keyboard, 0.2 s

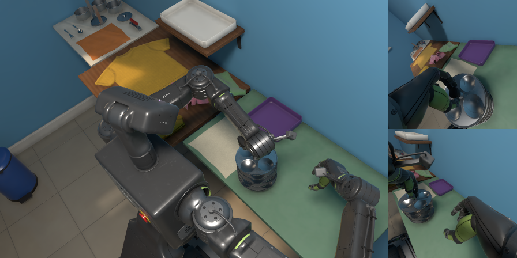R 205 956 518, -47 86 18, 36 0 93, 23, tips 15 20 124, 15 74 126, 6 43 74, -10 40 66, -21 39 59. L 43 997 672, 0 100 2, 21 2 -98, 27, tips 15 -25 125, 24 -67 126, 6 -67 125, -10 -40 66, -21 -39 59. Base. Camera 1182, -14 77 62, 98 18 0

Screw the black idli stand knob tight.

R> x1 L> x16 thumb 1 -4 -2 index -1 2 -1 middle 0 1 -1
